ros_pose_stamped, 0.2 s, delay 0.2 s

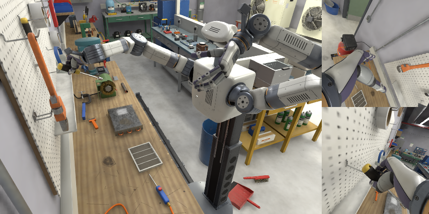R 717 -342 1475, 45 -37 -81, 1 -91 42, 22, tips 16 27 123, 18 65 125, 3 63 125, -13 58 121, -27 59 109. L 406 243 1624, 71 -61 -36, -45 -78 43, 96, tips 15 12 123, 21 -106 124, 4 -106 125, -13 -107 122, -28 -104 102. Base. Camera 811 735 1891, -41 -73 -55, -87 50 -1
right_pose: {position: {x: 0.7166, y: -0.3425, z: 1.4751}, orientation: {x: 0.950, y: 0.054, z: 0.225, w: 0.208}}
right_gripper: {position: 0.0217}
right_thumb: {thumb_x: 0.0157, thumb_y: 0.0272, thumb_z: 0.1233}
right_index: {index_x: 0.0176, index_y: 0.0653, index_z: 0.1253}
right_middle: {middle_x: 0.0032, middle_y: 0.0626, middle_z: 0.1247}
right_ring: {ring_x: -0.0125, ring_y: 0.0581, ring_z: 0.1212}
right_little: {little_x: -0.0269, little_y: 0.0587, little_z: 0.1087}
left_pose: {position: {x: 0.4060, y: 0.2433, z: 1.6238}, orientation: {x: 0.820, y: -0.094, z: 0.468, w: 0.316}}
left_gripper: {position: 0.0960}
left_thumb: {thumb_x: 0.0150, thumb_y: 0.0120, thumb_z: 0.1231}
left_index: {index_x: 0.0211, index_y: -0.1057, index_z: 0.1242}
left_middle: {middle_x: 0.0040, middle_y: -0.1062, middle_z: 0.1253}
left_ring: {ring_x: -0.0126, ring_y: -0.1069, ring_z: 0.1215}
left_little: {little_x: -0.0282, little_y: -0.1044, little_z: 0.1022}
base: {forward: 0.0000, left: 0.0000, turn_left: 0.000}

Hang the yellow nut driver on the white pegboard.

right_pose: {position: {x: 0.7211, y: -0.3426, z: 1.4676}, orientation: {x: 0.946, y: 0.051, z: 0.241, w: 0.210}}
right_gripper: {position: 0.0065}
right_thumb: {thumb_x: 0.0172, thumb_y: 0.0668, thumb_z: 0.1053}
right_index: {index_x: 0.0200, index_y: 0.0373, index_z: 0.1130}
right_middle: {middle_x: 0.0047, middle_y: 0.0516, middle_z: 0.1200}
right_ring: {ring_x: -0.0122, ring_y: 0.0539, ring_z: 0.1194}
right_little: {little_x: -0.0270, little_y: 0.0594, little_z: 0.1083}
left_pose: {position: {x: 0.4057, y: 0.2435, z: 1.6238}, orientation: {x: 0.820, y: -0.094, z: 0.468, w: 0.316}}
left_index: {index_x: 0.0211, index_y: -0.1056, index_z: 0.1242}
base: {forward: 0.0000, left: 0.0001, turn_left: 0.000}
